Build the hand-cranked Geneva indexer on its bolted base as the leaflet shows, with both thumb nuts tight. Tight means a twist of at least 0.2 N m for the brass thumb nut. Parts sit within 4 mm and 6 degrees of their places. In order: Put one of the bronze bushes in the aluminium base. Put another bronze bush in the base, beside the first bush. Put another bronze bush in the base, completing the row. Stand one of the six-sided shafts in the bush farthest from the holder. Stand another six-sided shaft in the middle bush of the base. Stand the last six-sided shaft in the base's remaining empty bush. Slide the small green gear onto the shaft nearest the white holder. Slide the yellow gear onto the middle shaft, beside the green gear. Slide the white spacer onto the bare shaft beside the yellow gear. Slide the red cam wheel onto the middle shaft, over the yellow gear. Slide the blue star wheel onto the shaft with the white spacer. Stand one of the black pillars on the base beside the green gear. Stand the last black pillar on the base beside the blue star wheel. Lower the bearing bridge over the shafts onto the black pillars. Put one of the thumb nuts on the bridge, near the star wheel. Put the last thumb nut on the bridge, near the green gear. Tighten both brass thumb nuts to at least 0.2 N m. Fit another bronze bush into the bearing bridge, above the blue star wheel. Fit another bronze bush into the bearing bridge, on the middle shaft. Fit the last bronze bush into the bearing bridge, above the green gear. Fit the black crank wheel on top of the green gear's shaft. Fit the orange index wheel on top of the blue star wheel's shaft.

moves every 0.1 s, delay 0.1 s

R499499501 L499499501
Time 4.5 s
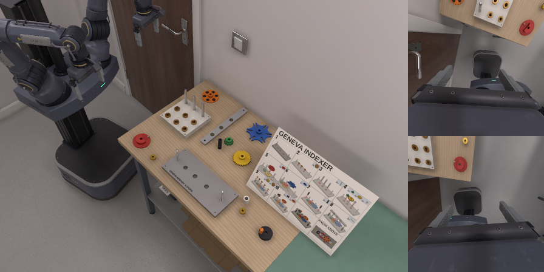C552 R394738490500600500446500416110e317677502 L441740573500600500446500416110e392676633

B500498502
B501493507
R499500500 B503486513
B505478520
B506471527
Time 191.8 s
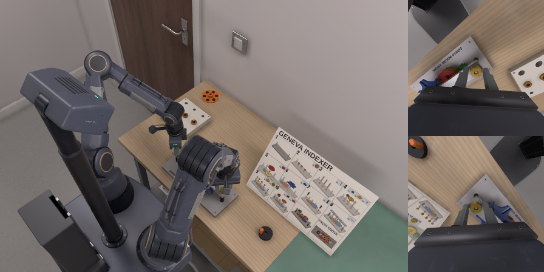C552 R521799413500600500402500482034e501679369 L475800461500600500486500599035e410705486

R499500499500442500500 L499499499500442500500
R500500499500442500500 L499499499500442500500
R500500499500441500500 L499499499500441500500e504489490
R500499499500441500500 L500499499500441500500
R499499499500443500500 L499500499500443500500
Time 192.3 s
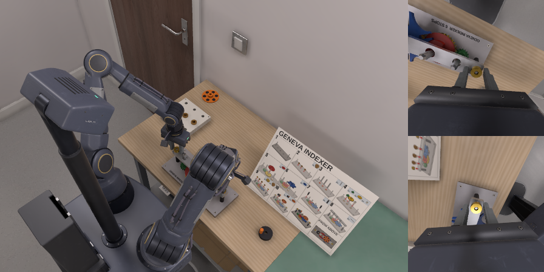C552 R522799413500600501466501406034e508681364 L475800461500600500408500538035e412698480

R499499500500442500500 L499499500500441500500
R499500499500441500500 L500499499500441500500
R500500499500442499500 L500499499500442500500
R500500499500441499500 L499500499500441500500
R499499499500442500500 L499499500500442500500e505493490
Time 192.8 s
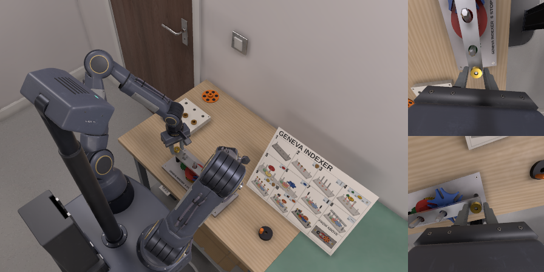C552 R522799413500600501564500423034e514683360 L475800461500600500420500440035e415692473

R499499499499443500500 L499499500500443500500
R499500499500441499500 L500499499500441500500
R499500500500441499500 L500500499500441500500
R499500499500442500500e515509493 L499500499500442500500
R500499500500442500500 L499499500500441500500
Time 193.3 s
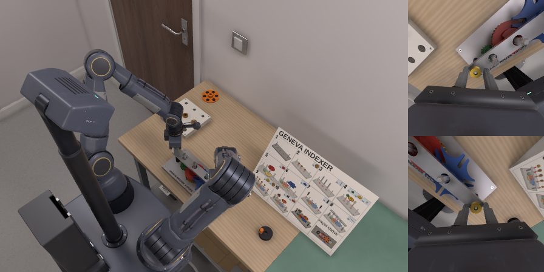C552 R521799413500600501599499516034e520686356 L475800461500600500512500401035e417688467

R500499499500441500500 L499499499500441500500
R499499499500442499500 L500499499500442500500
R499500499500442499500 L499500499500442500500e505495491
R499500500500442500500 L499499500500442500500
R500500500500441500500 L499499500500442500500
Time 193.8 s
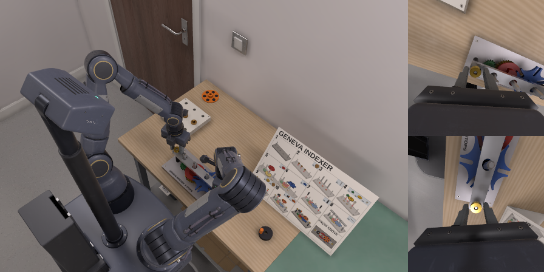C552 R522799413500600500536499593034e526690353 L475800461500600500592500460035e420684461

R500499499500442499500 L500499499500443499500
R499499499500441499500 L499500499500441499500
R499499499500443500500 L499500499500442500500
R499500500500443500500 L499500499500443500500
R499500500500447500466e514513495 L500499499500447500466
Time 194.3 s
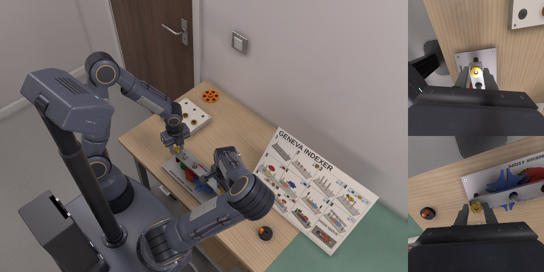C552 R522799413500600500437500578034e532694350 L475800461500600500580500559035e424682454

R499499500500466500500 L499499500500466500500
R500499499500485500500 L499499500500485500500
hold
hold
R500500499
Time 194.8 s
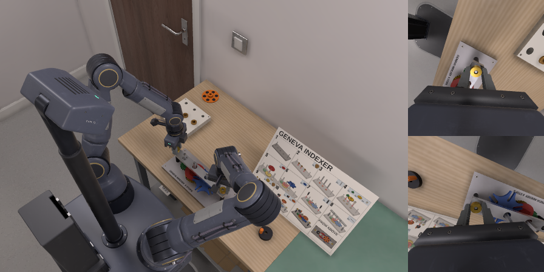C552 R521799413500600501406500535026e536698348 L475800461500600500540500592026e426680450

R500500499500504499500 L499500499500504500500
R500500499500524499500 L499500499500523500500e496503509
R500500499500545500500 L499500499500544500500
R500500499500557500500 L499500500500557500500
R500500499500558500500 L499500500500558500500
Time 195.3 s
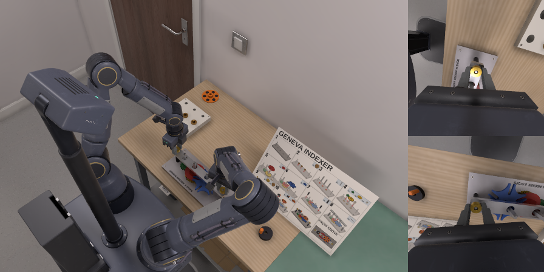C552 R521799413500600501422500563026e534696349 L475800461500600500566500575026e424681453

R500500499500558500500 L499500500500558500500
R500500499500560500500 L500500500501559500500
R500500499500558500500 L500500500501558500500
R500500499500559500500 L500500500500559500500
R500500499500558501500 L500500500500558500500e493508516
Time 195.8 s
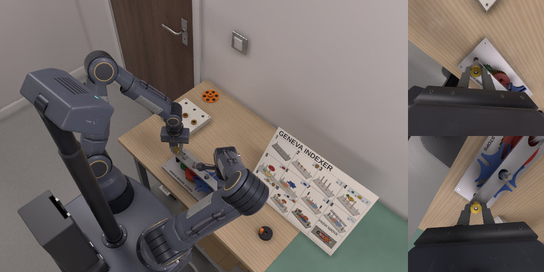C552 R521799413500600501515499599026e527691353 L475800461500600500598500480026e421684459

R500500499500558500500 L501500500500557500500
R500500499500558500500 L501500500500557500500
R500500499500559500500 L501500500500559500500
R500500499500558500500e492495505 L501500499501558499500
R500500499500558500500 L501500499500559499500
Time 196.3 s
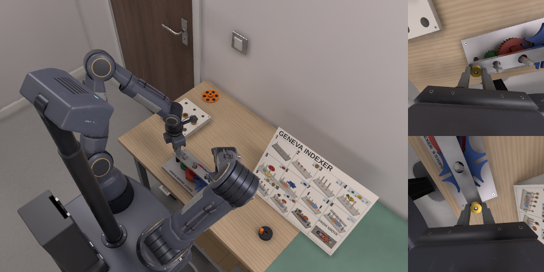C552 R521799413500600500593500536026e521686356 L474800461500600500532500405026e418687466

R500500499500559500500 L501500499500559500500
R500500499500559500500 L501500499500559500500
R500500499500559500500 L501500499500559500500
R500500499501558500500 L501500498500559500500e495512515
R500500499501558500500 L501500498500558500500
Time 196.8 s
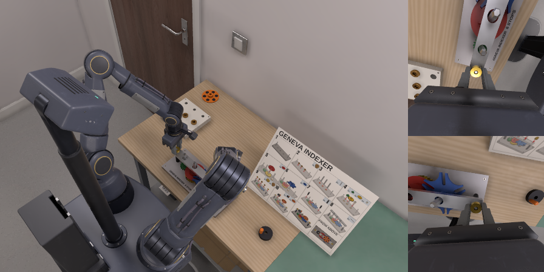C552 R521799413500600500578500437026e516684359 L474800462500600500434500425026e415691472

R500500499501559500500 L501500498500559499500
R500500499500559501500 L501500498500559500500
R500500499500559501500 L500500498500559500500
R500500499501558500500 L500500498500558500500
R500500499500559499500 L500500498499559500500e495516515
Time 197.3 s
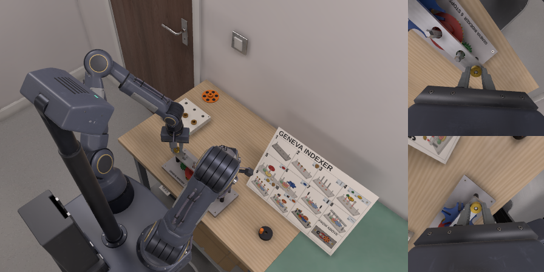C552 R521799413500600500486500401026e510681363 L475800462500600501402500518026e412697478

R500500499500558500500 L500500498499558500500
R500500499500555500500 L500500498500555500500
R500500499500536500500 L499500498500536500500
hold
hold
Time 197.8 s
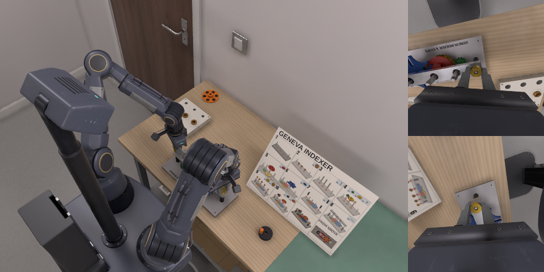C552 R521800413500600500412500452026e503679367 L475800461501600500456500590026e410703484

hold
R500500499500522500500 L499500498500522500500
R500500499500541500510e492499507 L499500498500541500510
R500500499500534500508 L499500498500533501509
R500500499500515500500 L499500499500515501500
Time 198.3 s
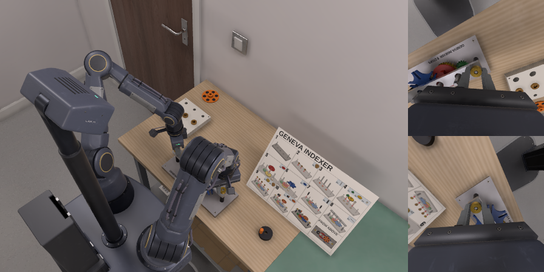C552 R521800413500600500402500480026e501679369 L475800461501600500485500599026e410705486

hold
hold
hold
hold
hold
R499499499500477500500 L500499499500478500500e501497498
